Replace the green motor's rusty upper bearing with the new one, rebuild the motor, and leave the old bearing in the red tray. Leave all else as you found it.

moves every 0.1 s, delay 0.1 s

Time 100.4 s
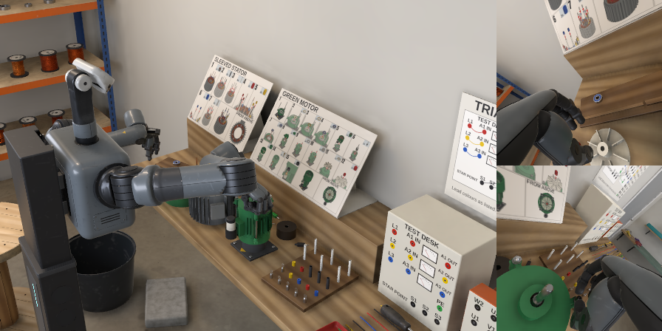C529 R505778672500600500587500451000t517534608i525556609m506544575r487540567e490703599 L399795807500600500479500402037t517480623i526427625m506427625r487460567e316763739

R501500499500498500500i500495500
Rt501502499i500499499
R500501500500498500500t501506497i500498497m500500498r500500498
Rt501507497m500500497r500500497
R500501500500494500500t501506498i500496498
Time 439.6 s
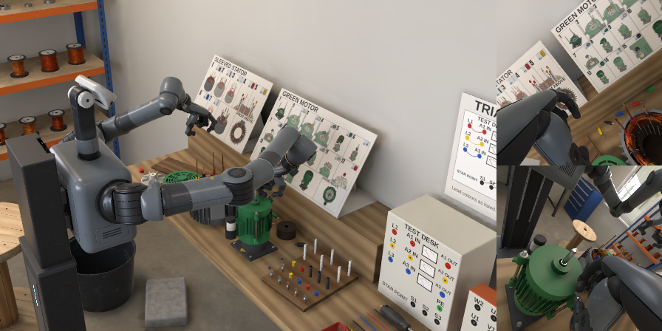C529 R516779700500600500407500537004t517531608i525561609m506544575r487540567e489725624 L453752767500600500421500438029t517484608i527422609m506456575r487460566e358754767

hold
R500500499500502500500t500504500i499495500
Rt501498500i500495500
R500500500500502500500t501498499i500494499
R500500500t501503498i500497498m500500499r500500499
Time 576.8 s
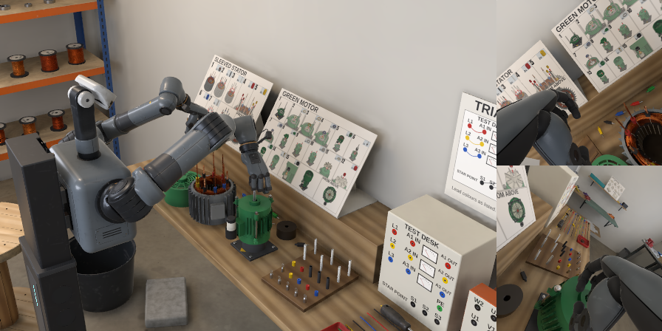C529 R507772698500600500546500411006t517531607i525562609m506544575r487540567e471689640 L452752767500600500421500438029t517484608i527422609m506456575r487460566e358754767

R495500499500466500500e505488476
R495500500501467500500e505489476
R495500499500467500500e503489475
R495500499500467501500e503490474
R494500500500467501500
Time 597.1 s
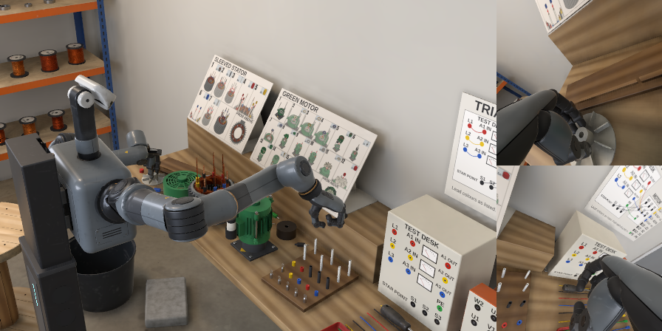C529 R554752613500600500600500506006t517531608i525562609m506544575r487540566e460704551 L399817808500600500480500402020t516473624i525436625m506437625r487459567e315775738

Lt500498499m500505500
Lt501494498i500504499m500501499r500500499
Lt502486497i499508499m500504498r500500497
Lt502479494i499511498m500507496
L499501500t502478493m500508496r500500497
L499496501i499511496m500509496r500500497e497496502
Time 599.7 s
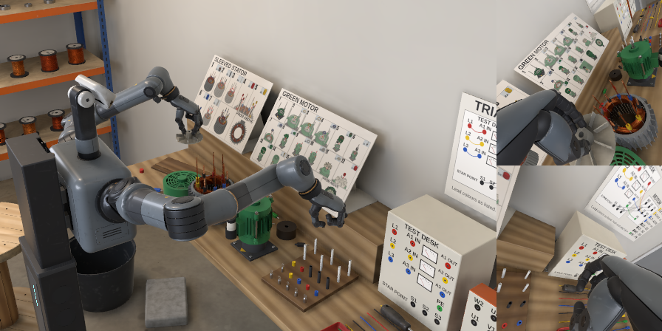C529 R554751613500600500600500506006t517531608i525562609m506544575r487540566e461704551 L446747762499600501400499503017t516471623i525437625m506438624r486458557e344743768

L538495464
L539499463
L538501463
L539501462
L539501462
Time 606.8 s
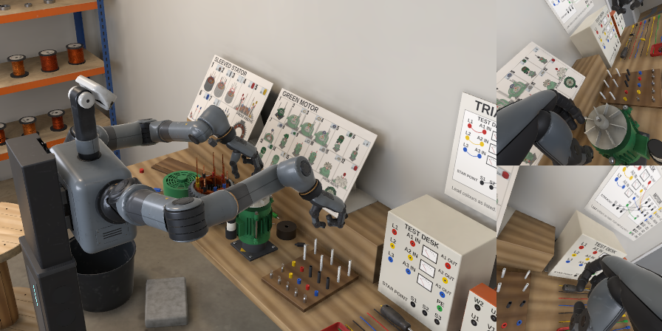C529 R554751613500600500600500506006t517531608i525562609m506544575r487540566e460704551 L491756703501600500400501503037t517480624i526427624m506427624r487460566e399746758

L465495540e456498523
L464495540
L464496541
L464496542
L465495541
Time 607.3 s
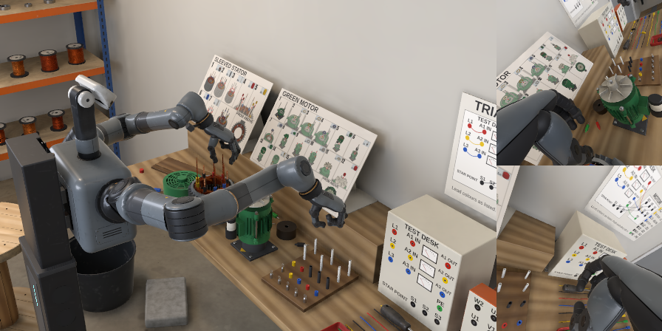C529 R554752613500600500600500506006t517531608i525562609m506544575r487540566e461703551 L472753724501600500400501503037t517480624i526427624m506427624r487460566e374746768

L465495541
L465496541
L465497540
L465499540
L465504541500497501500
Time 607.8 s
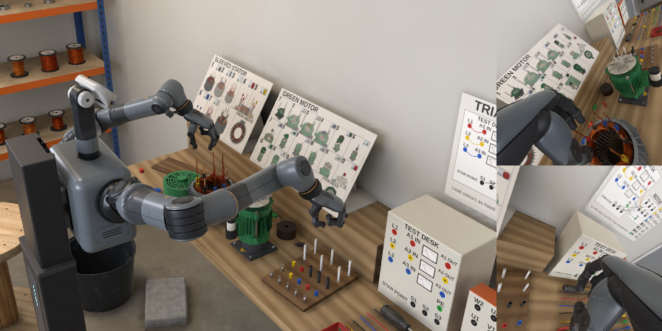C529 R554751613500600500600500506006t517531608i525562609m506544575r487540566e460703551 L453751746501600500400501503037t517480624i526427624m506427624r487460566e347743768

L466510540500494501500e459506489
L468518537500488501500e462514486
L469526535500482501500
L470530534500480501500
L471531533500480501500
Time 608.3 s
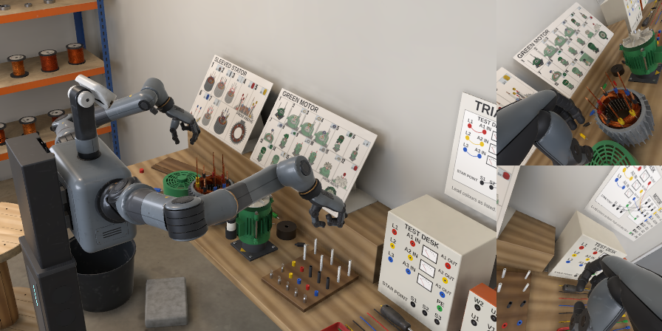C529 R554751613500600500600500506006t517531608i525562609m506544575r487540566e461703551 L435760766500600500401500483037t517480624i526427624m506427624r487460566e326749760

L472532533501479500500
L471533534501479500500
L471532534500479501500
L471531533500479501500
L472531533500480500500
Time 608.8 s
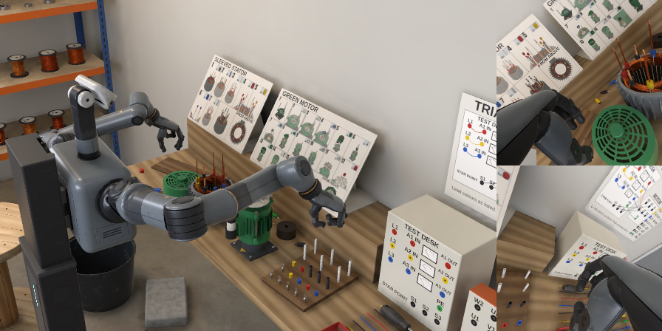C529 R554751613500600500600500506006t517531608i525562609m506544575r487540566e460703551 L421775783500600500413500451037t517480624i526427624m506427624r487460566e316757751

L472532533501480500500
L471532533501479501500
L471532533500479501500
L471531533500480500500
L472531533501480500500
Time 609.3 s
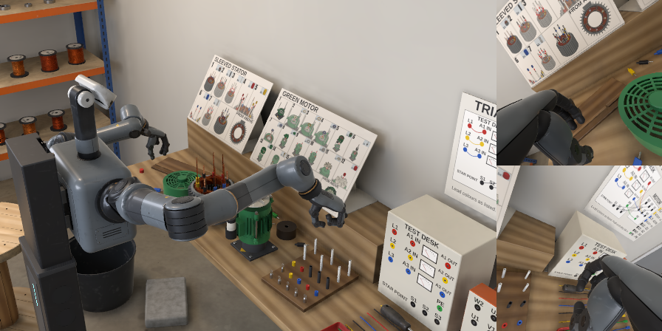C529 R554751613500600500600500506006t517531608i525562609m506544575r487540566e460703551 L404793802500600499440499420037t517480624i526427624m506427624r487460566e310765741

L471532533501480500500
L472531533500480500500
L471531533500480500500
L473529531501481501500e506508499
L484518519501488501500
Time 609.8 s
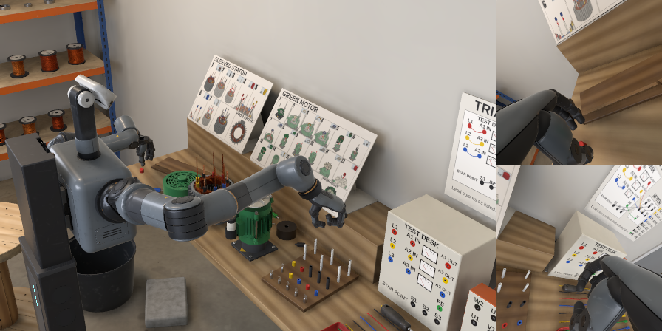C529 R554751613500600500600500506006t517531608i525562609m506544575r487540566e461703551 L388810820500600499473499404037t517480624i526427624m506427624r487460566e312771739

hold
L500500500
hold
hold
hold
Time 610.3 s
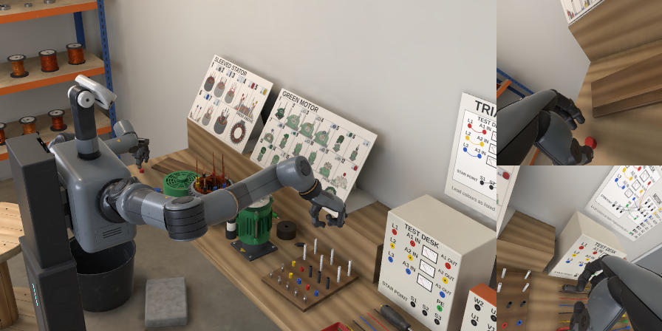C529 R554751613500600500600500506006t517531608i525562609m506544575r487540566e461703551 L385813823500600500480500402037t517480624i526427624m506427624r487460566e312771739

hold
L501499501
hold
hold
hold
L499507500t500498500
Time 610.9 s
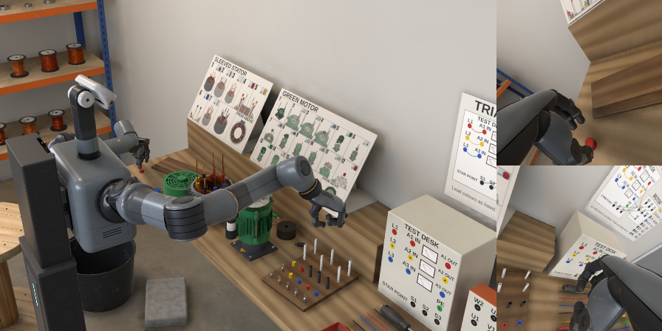C529 R554751613500600500600500506006t517531608i525562609m506544575r487540566e460703551 L385813824500600500480500402037t517480624i526427624m506427624r487460566e313771739

L499514500t501491499i500503500m500503500r500500499
L499515500t500497500i500501500m500501500r500500501
L500512500t500491498i500504499m500504499r500500499
L500510500t499503500i500501500m500501500r500500501
L500509499
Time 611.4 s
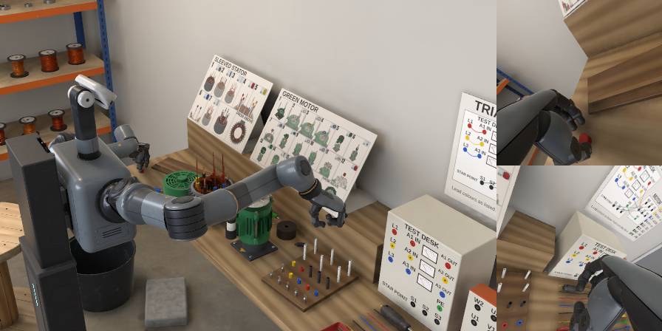C529 R554751613500600500600500506006t517531608i525562609m506544575r487540566e461703551 L385820824500600500480500402026t517473623i526430624m506430624r487460566e313774738

Lt500505501i500499501m500499501
L500502500
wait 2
Lt500497500i500502500m500503500
Lt500495500i500505500m500505500
Lm500505500
Lt500495500i499505500m500505500
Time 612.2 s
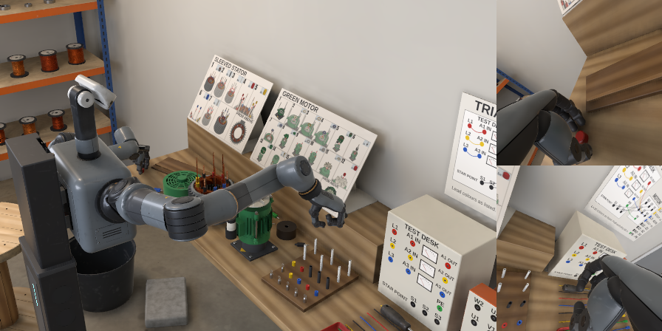C529 R554751613500600500600500506006t517531608i525562609m506544575r487540566e461703551 L385820824500600500480500402028t517476624i526431625m506431625r487460567e313774738

Lt500496500i499505500m500505500
Lt500495500i499505500m500505500
Lt500495500i499506500m500505500
Lt500495500i499506500m500505500
Lt500494500i499506500m500506500
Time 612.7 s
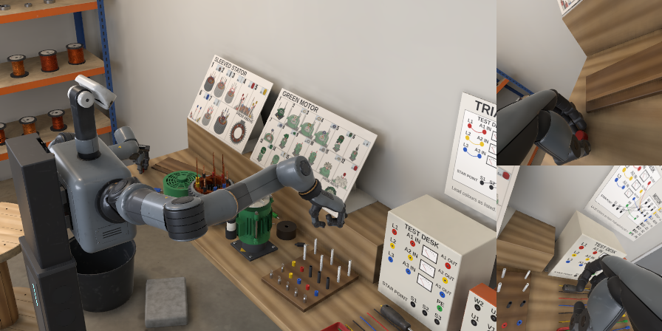C529 R554751613500600500600500506006t517531608i525562609m506544575r487540566e461703551 L385820824500600500480500402015t516470624i525439625m506439625r487460567e314774738

Lt500499500i499506500m500500499
Lt501495499i500503499m500502499
Lt501489497i500505498m500505498r500500498
Lt502482495i500507497m500508497r500500497
Lt502481494i499507497
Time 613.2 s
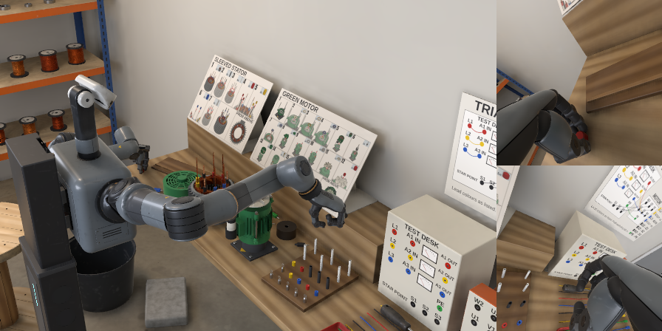C529 R554751613500600500600500506006t517531608i525562609m506544575r487540566e461703551 L385820824500600500480500402011t516470624i524443625m506441625r487460566e314774738

L499501501t502481494i499508497m500509496r500500497
L499496501r500500497
L500488500r500500497
L505478494500503500500r500500497
L511471487500507500500
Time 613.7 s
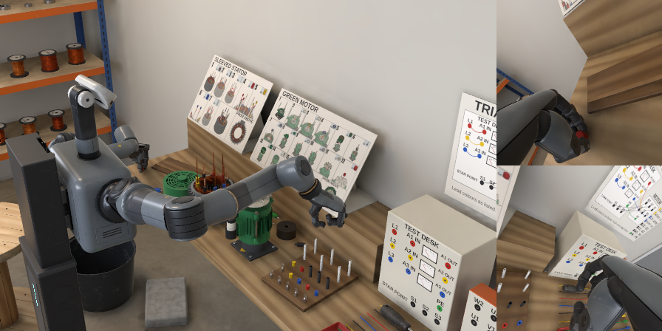C529 R554751613500600500600500506006t517531608i525562609m506544575r487540566e461703551 L385817823500600500479500402009t517468624i524443625m506441625r487460561e313773738

L518467480500512500500r500499497
L523465474500515500500e492486505
L526465471500516500500
L527465470499517500500r500499498
L526465470499517500500
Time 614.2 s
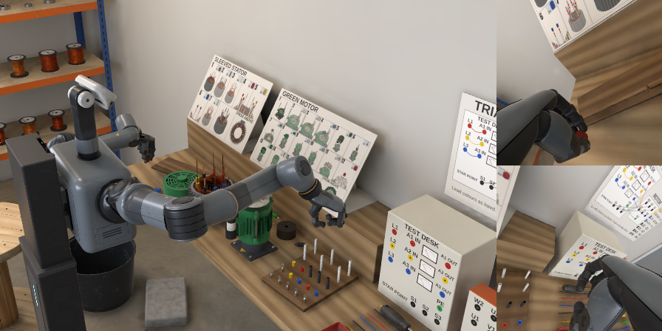C529 R554751613500600500600500506006t517531608i525562609m506544575r487540566e461704551 L395801812500600501459501409009t517468624i524443625m506441625r487459558e310767740

L526465471500517500500
L526464471500517499500
L526465470499517499500
L527464470499517500500
L527465471499516500500
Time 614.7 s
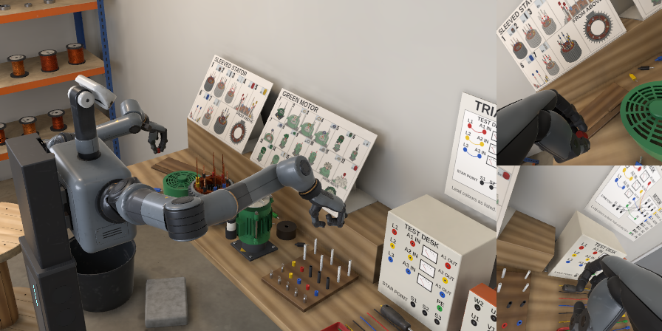C529 R554751613500600500600500506006t517531608i525562609m506544575r487540566e461704551 L411780795500600500430500429009t517468624i524443625m506441625r487458556e313761748

L527465471500517500500e514483519
L526464470500517500500
L525465471499516500500
L526465470499517499500
L528468469499517499500
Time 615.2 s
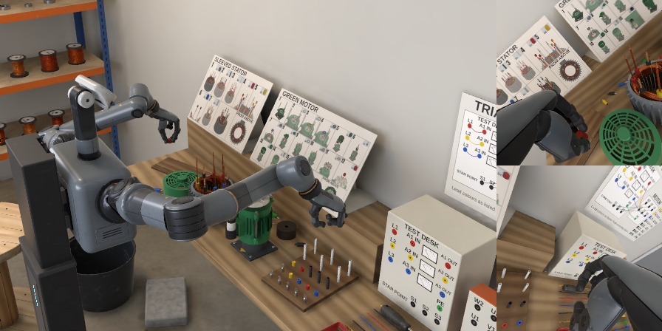C529 R554751613500600500600500506006t517531608i525562609m506544575r487540566e460704551 L425761779500600500412500453009t517468624i524443625m506441625r487458556e323751758

L530473467500517500500
L532482465500517500500
L534491462499517499500
L536498461499514499500
L536501461499509499500
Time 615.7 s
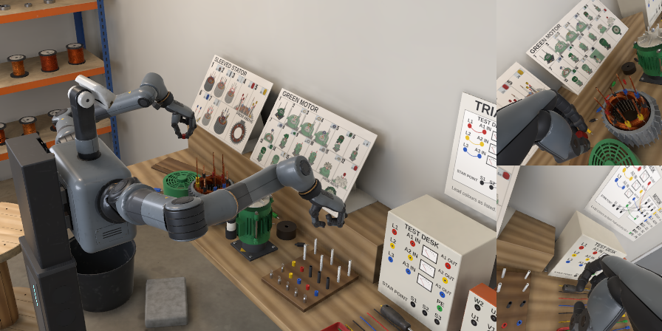C529 R554751613500600500600500506006t517531608i525562609m506544575r487540566e461704551 L442751759499600501401500483009t517468624i524443625m506441625r487458556e337739767

L536502460499506499500
L536502460499504499500
L536502460t500483494r500499500
L535502460500502499500
L536502459500503499500
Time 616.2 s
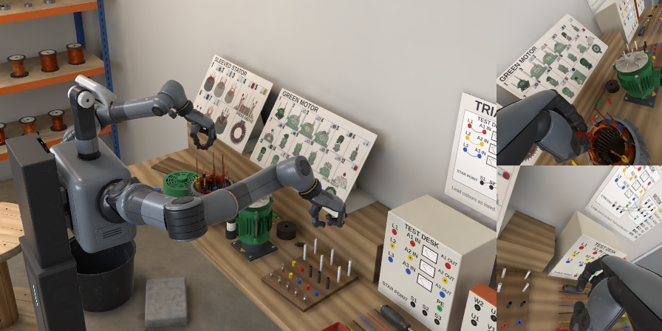C529 R554751613500600500600500506006t517531608i525562609m506544575r487540566e460704551 L461752738500600500400500492009t516468624i524443625m506441625r486457556e363741770

L535502460500503500500
L535502461500502500500
L535502461500502499500
L535502460500503499500
L534501460500503499500
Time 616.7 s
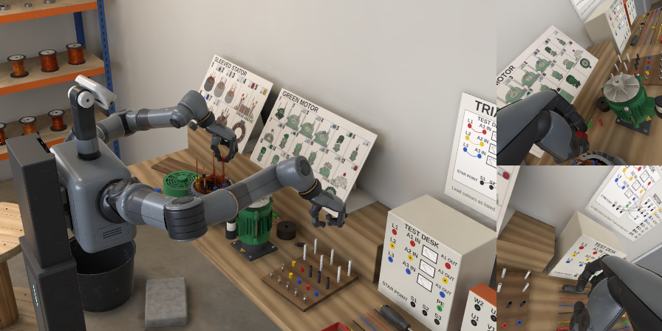C529 R554751613500600500600500506006t517531608i525562609m506544575r487540566e460704551 L480753717499600500400499497009t515468623i524443625m506441625r486457556e390742763

L535501460500502499500t503483495m500510495
L535502461500502499500
L534502461499503499500
L533503463499503499500
L523509474
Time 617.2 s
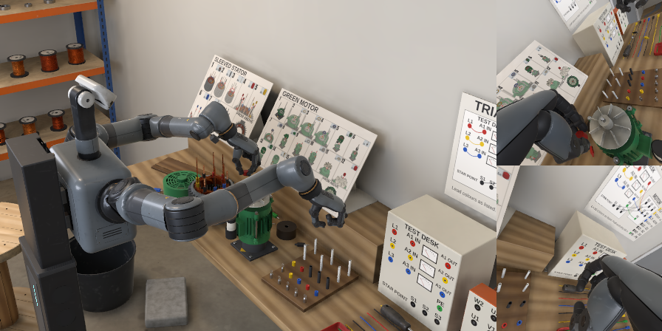C529 R554752613500600500600500506006t517531608i525562609m506544575r487540566e460704551 L499754695499600500400499502009t517468624i524443625m506441625r486457556e411740749

L512514487
L504510497
hold
L499500500
hold
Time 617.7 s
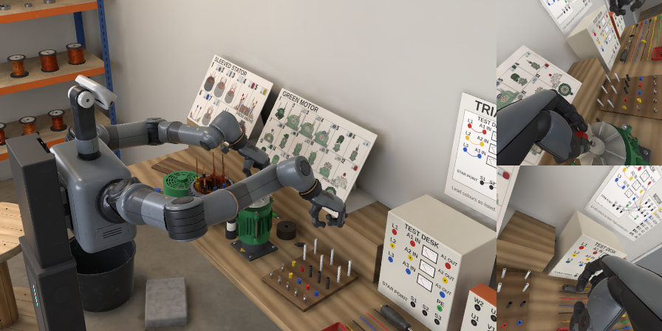C529 R554751613500600500600500506006t517531608i525562609m506544575r487540566e461704551 L504758690500600500400500502009t517468624i524443625m506441625r486457556e414741747

hold
hold
L498503500
L497505500
L497506499
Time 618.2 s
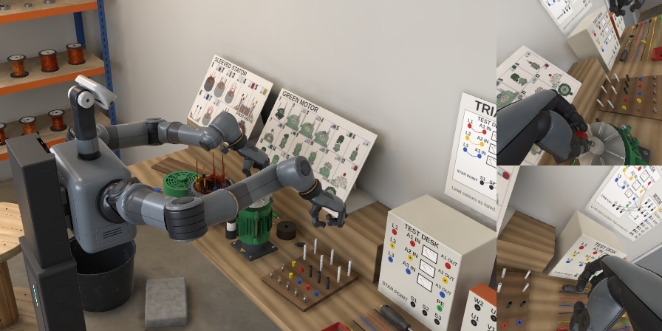C529 R554751613500600500600500506006t517531608i525562609m506544575r487540566e461704551 L503759690500600500400500502009t517468624i524443625m506441625r486457556e413742747

L498506499
L499507500
L500507500
L500506500
L499505500
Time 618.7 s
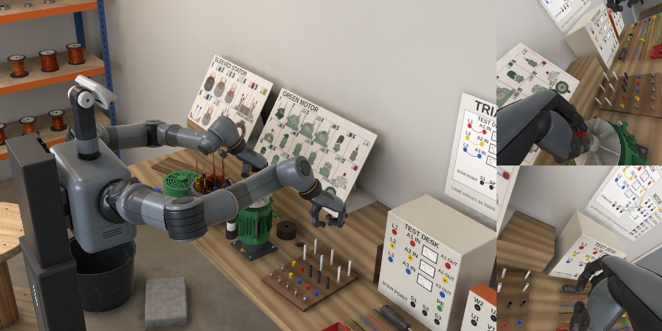C529 R554751613500600500600500506006t517531608i525562609m506544575r487540566e460704551 L503763689500600500400500502009t517468624i524443625m506441625r486457556e413744747

L499505500e498500502
L500504500e499497502
L500502500e499500501
Lt500482494m500509496
L500500500
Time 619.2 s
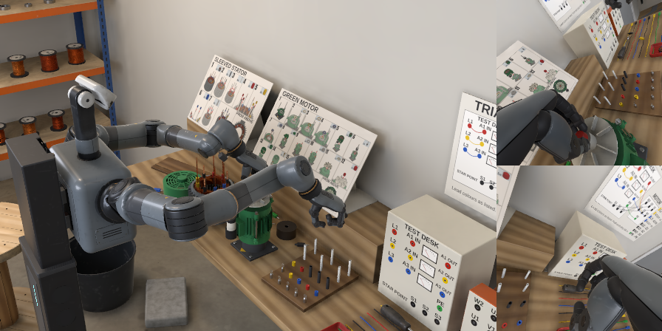C529 R554751613500600500600500506006t517531608i525562609m506544575r487540566e460704551 L502765689500600500400500502009t517468624i524443625m506441625r486457556e412744748

hold
Lt501487496i500506498m500507497
Lt501496499i500502499m500503499
Lt501501500i500499500m500500499
Lt500501500i500499500m500499500
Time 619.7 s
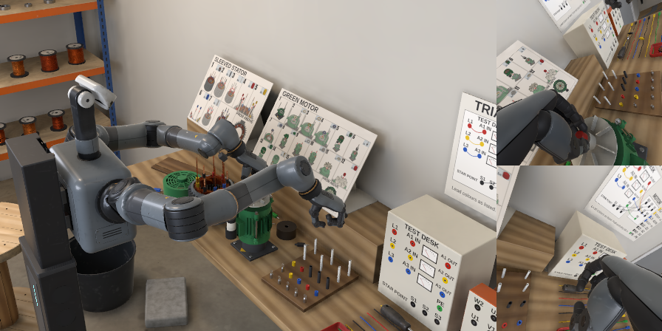C529 R554751613500600500600500506006t517531608i525562609m506544575r487540566e460704551 L502765689500600500400500502011t516469624i524443625m506441625r486457556e412744748

Lt500501500i500498500m500498500
Lt500502500i500498500m500498500
Lt500505500i501492500m500494500r500501502
Lt501509500i501489500m500491500r500501505
Lt501505500r500501505
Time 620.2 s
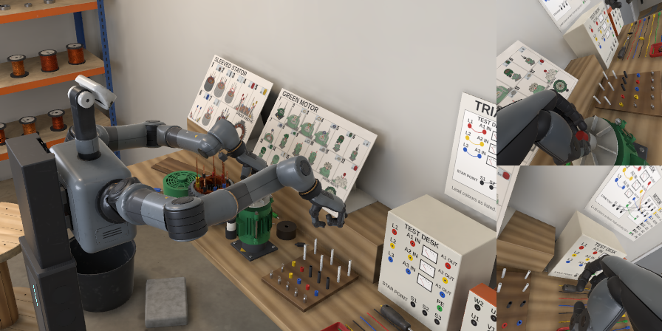C529 R554751613500600500600500506006t517531608i525562609m506544575r487540566e460704551 L502765689500600500400500502021t516473624i525437625m506436625r487458557e412744748

Lt501501500m500496500r500501505
Li500499500r500501505
Lr500501504
Lr500501503
L500496500
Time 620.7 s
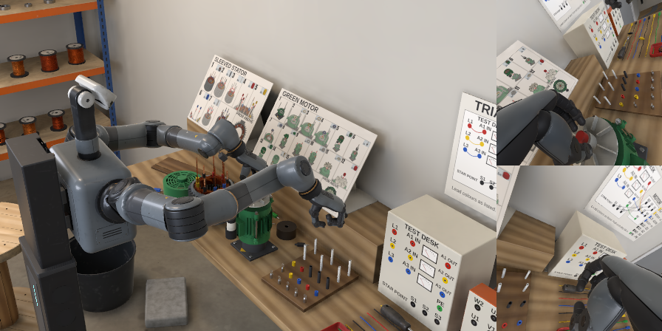C529 R554751613500600500600500506006t517531608i525562609m506544575r487540566e461704551 L502765689500600500400500502030t517476624i526430625m506430625r487459565e412744748

L500493501
L500490503r500500501
L500489505
L500493504
hold
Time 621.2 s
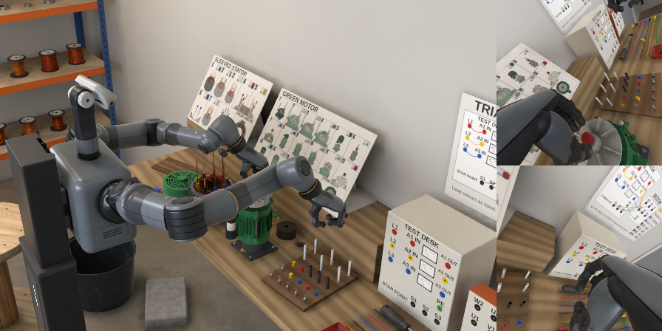C529 R554751613500600500600500506006t517531608i525562609m506544575r487540566e460704551 L503760691500600500400500502029t517476624i526430625m506430625r487460567e412742748

hold
hold
Lt500494500i499506500m500506500
hold
Lt500494500i499506500m500506500
Lt500495500i499506500m500506500
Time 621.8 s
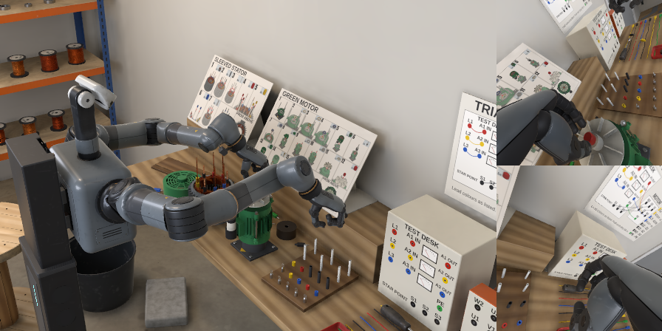C529 R554751613500600500600500506006t517531608i525562609m506544575r487540566e460704551 L503760691500600500400500502018t517471624i525436625m506436625r487460567e412742748

Lt500495500i499506500m500506500
Lt500495500i499506500m500506500
Lt500494500i499506500m500506500
Lt500494500i499506500m500506500
Lt500494499i499506499m500506499
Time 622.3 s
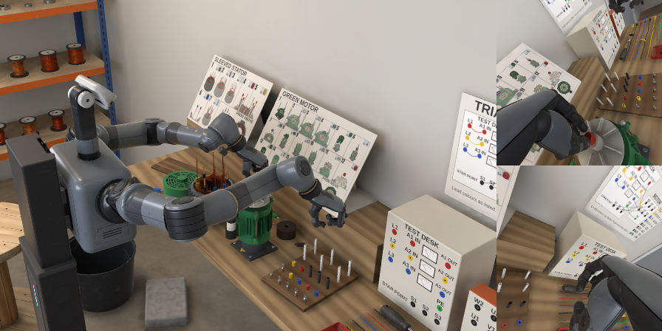C529 R554751613500600500600500506006t517531608i525562609m506544575r487540566e460704551 L503760691500600500400500502002t517463624i524445625m506445625r487460567e412742748

Lt500497499i500503499m500502499
L500501500t501488496i499507497m500506497r500500499
L500504500t503474488i499514494m500512493r500500497
L500507500t504469484i499517492m500514491
L499508500t503478490i499513495m500509495r500500497
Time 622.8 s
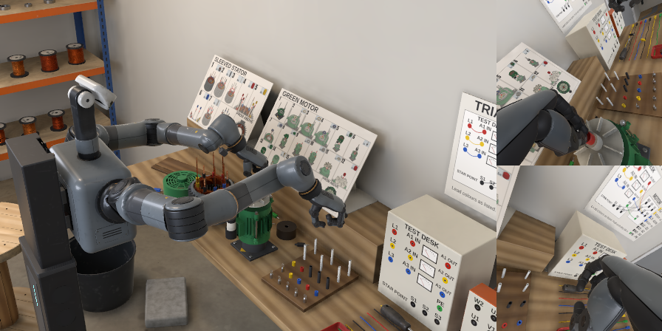C529 R554751613500600500600500506006t517531608i525562609m506544575r487540566e460704551 L503761691500600500400500502000t516456622i524448624m506451622r487460565e412743748

L499509500t503486494i499510496m500505497r500500497
L500512500t502492497i499507497m500502499r500500497
L500515500t501497499i500505498m500501500
L500518501t501499500i500504499m500500501r500499499
L500519501t501498500m500501500r500499501
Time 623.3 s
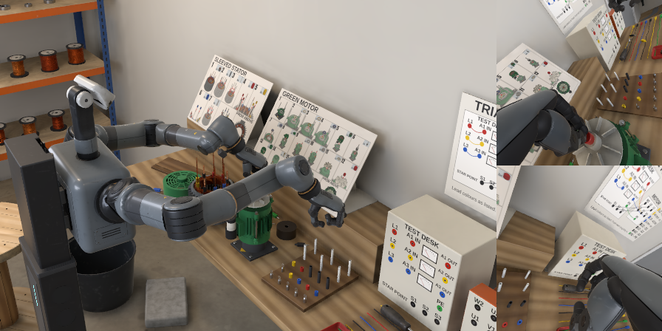C529 R553751613500600500600500506006t517531608i525562609m506544575r487540566e461704551 L502762690502600500400502502000t516456622i524448625m506450623r487460561e412743748

L501521501t501497499i500506498
L501521501t501496499m500503499
Lt501495498i499507497m500503498
Lt502494498m500504498
L501520502i499508497
Lt502493498m500505498
L501520501t502492498i499509497
Lt502491497
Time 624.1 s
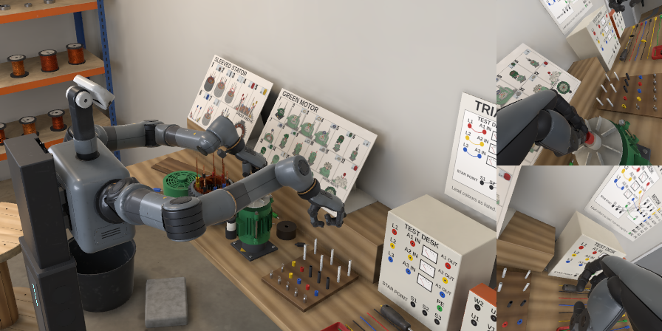C529 R553751613500600500600500506006t517531608i525562609m506544575r487540566e461704551 L502762690502600499400502502000t516454621i524446625m506449624r487459562e412744748

L501517501t502490496i499510496m500506497
L501511501t502489496i499511496
L501505501t502488495m500507496r500500499
L501498501t503487494i499512495
L500496501t503485494m500507496
L500496500t503484493i499512495m500507496
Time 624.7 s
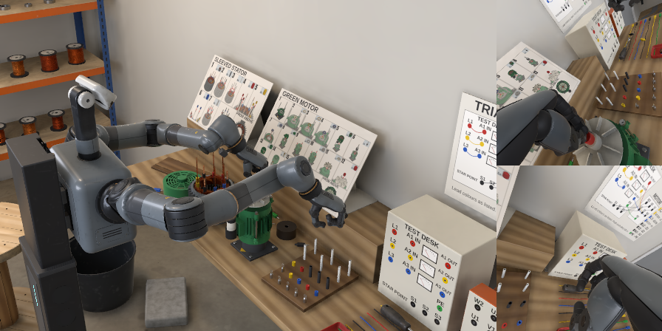C529 R554752613500600500600500506006t517531608i525562609m506544575r487540566e460704551 L503761691500600500400500502000t516456622i524448625m506451623r487459561e412743748

Lt503482492i499512495m500507496
Li499513495m500508496r500500499
Lt503481491i499513494
Lt503484493i499511496m500505497
Lt501499498i500497499m500494499r500501503
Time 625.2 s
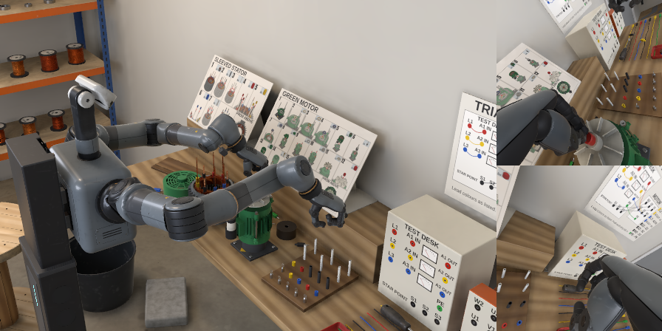C529 R554751613500600500600500506006t517531608i525562609m506544575r487540566e460704551 L503761691500600500400500502000t516456622i524448625m506451623r487459560e412743748

Lt501516501i501486501m500483501r500501505
Lt500523502i502482500m500479502r500500506
Li501484500m500483502r500500504
Lt500511501i501492499m500492501
hold
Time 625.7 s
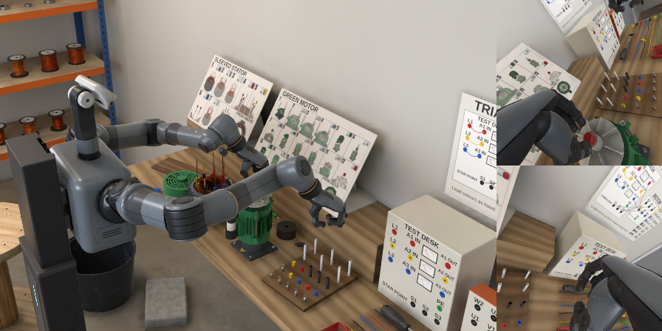C529 R554751613500600500600500506006t517531608i525562609m506544575r487540566e460704551 L503761691500600500400500502031t517477624i526429625m506429625r487460567e412743748

hold
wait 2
L500501499
L502505497
L503508497
L502510498
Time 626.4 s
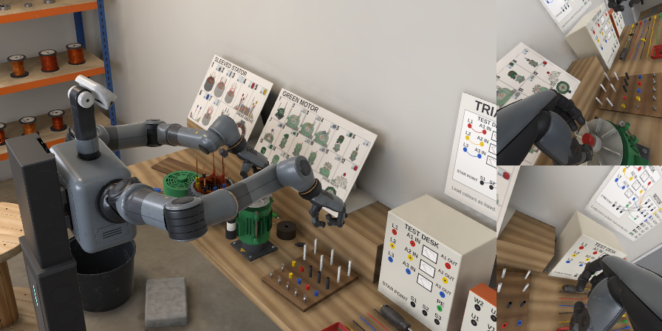C529 R554751613500600500600500506006t517531608i525562609m506544575r487540566e461704551 L503762690500600500400500502033t517478624i526429624m506429625r487460567e413743747

L500509500
L499507500
L499504500
hold
hold
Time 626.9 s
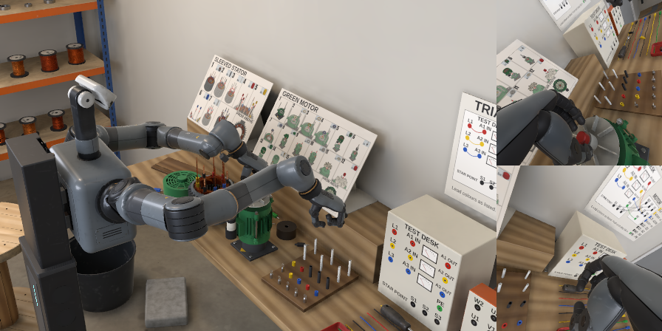C529 R554751613500600500600500506006t517531608i525562609m506544575r487540566e460704551 L503766690500600500400500502033t517478624i526429624m506429625r487460567e412745747

hold
Lt500494500i500504500m500505500
hold
L500500500t500494500i500504500m500506500
Lt499500500i500504500m500506500
Lt500501500i500504500m500506500
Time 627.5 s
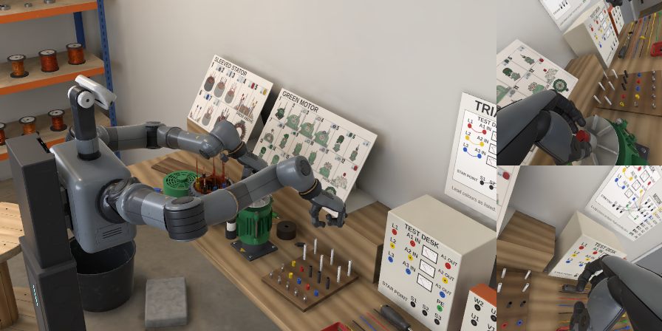C529 R554751613500600500600500506006t517531608i525562609m506544575r487540566e460704551 L503766690500600500400500502022t517473624i525434624m506436625r487460567e412745747

Li500504500m500506500
Li500504500m500506500
Li500504500m500506500
Li500504500m500506500
Li500504500m500506499
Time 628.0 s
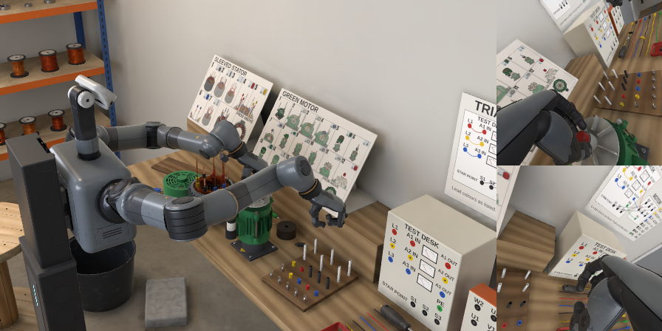C529 R554751613500600500600500506006t517531608i525562609m506544575r487540566e460704551 L503766690500600500400500502016t517475624i525440624m506444625r487460567e412745747

Li500504500m500501499
Li500505500
Li500505500
Li500505500
Lt500490498i500503499m500503499r500500499
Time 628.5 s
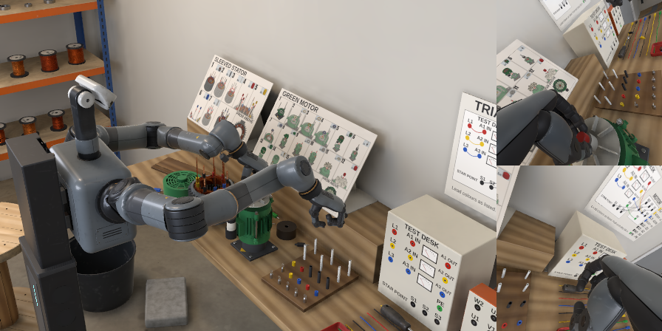C529 R554751613500600500600500506006t517531608i525562609m506544575r487540566e460704551 L503766690500600500400500502014t517475624i524445625m506445625r487460567e412745747

Lt502477494i499508496m500509496r500500497
Lt503472491i499511495m500512494
Li499511495m500513493r500500497
Lt503473491i499513495m500515492r500500497
L500499500i499513494r500500497
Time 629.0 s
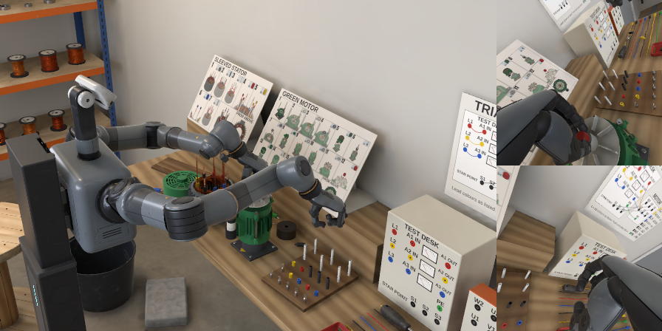C529 R554751613500600500600500506006t517531608i525562609m506544575r487540566e461704551 L503766690500600500400500502011t517472624i524445625m506444625r487460563e412745747

L500498500t503472490m500516492r500500497
Li499514494r500500497
L500497500t504471489m500516491
Lt504469488i499515494m500517490r500499497
Lt504467486i499517492m500519488
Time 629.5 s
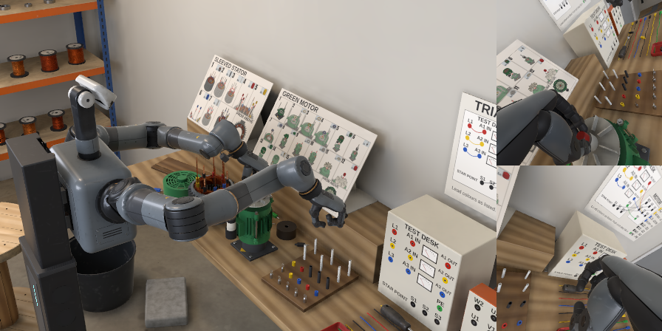C529 R554752613500600500600500506006t517531608i525562609m506544575r487540566e461704551 L504765690500600500400500502010t517471624i524445625m506444626r487459559e412745747

Lt505466486i499518492m500520488
Lr500499499
Lt502482495i499509497m500511495
Lt500499500i500499500m500499500r500500501
Lt500501500r500501501
Lt500501500i500499500m500498500
